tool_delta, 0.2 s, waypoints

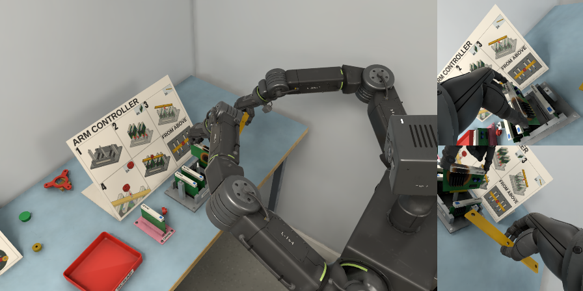R 88 815 944, 0 100 0, -94 0 33, 15, tips 13 24 104, 20 52 105, 5 52 105, -9 36 47, -17 33 44. L -47 804 814, 0 100 0, 80 0 -60, 56, tips 13 8 104, 12 -85 105, 6 -38 53, -8 -36 47, -18 -35 42. Base. Camera 1818, 0 70 71, 100 -1 0

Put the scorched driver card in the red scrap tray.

R500500500500500500485t501513496i499493498m500495497r500500500l500501500 L461500464500500500485t500476503i501523503m500500500r500500500l500500500 B500500500
